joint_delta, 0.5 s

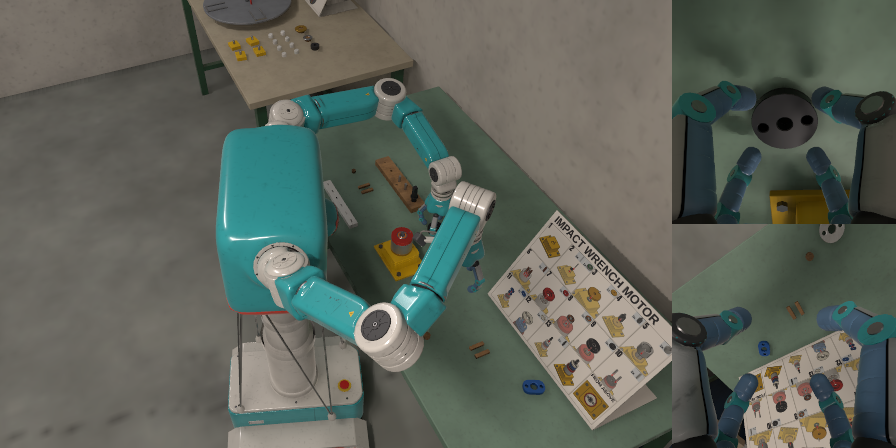R joints 104 78 -65 104 118 -108 21, 398 -302 334, 0 0 -100, 83 56 0, 65, tips 0 -39 123, 39 0 123, 0 39 123, -39 0 123. L joints 83 40 -82 94 -93 78 44, 469 125 26, 0 0 -100, 89 -45 0, 57, tips 0 35 123, 35 0 123, 0 -36 123, -35 0 123. Torso joints 404. Base. Camera 105 -1058 1329, 4 68 -73, 100 -7 -2

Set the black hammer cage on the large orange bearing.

R500500500500500500500499t500500500i500500500m500500500r501500500 L490493494494490490505499t500498500i498500500m500502500r502500500 B500500500
